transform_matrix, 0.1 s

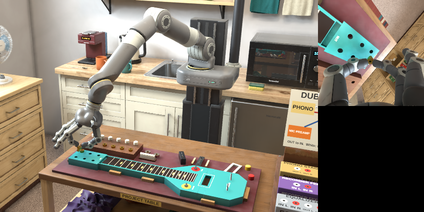R 728 -333 84, 22 -28 -94, 58 -74 35, 10, tips 0 -20 158, 30 95 176, 0 14 160, -30 98 175. Base. Camera 1970 449 809, -88 -31 -35, -34 94 2
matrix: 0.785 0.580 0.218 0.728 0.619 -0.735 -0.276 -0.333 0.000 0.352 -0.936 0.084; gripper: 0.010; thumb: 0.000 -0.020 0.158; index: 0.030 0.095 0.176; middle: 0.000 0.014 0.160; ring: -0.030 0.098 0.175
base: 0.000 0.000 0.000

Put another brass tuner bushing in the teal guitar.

matrix: 0.777 0.580 0.243 0.742 0.629 -0.717 -0.300 -0.335 0.000 0.386 -0.923 0.074; gripper: 0.000; thumb: 0.000 -0.016 0.156; index: 0.030 0.094 0.177; middle: 0.000 0.009 0.158; ring: -0.030 0.096 0.176
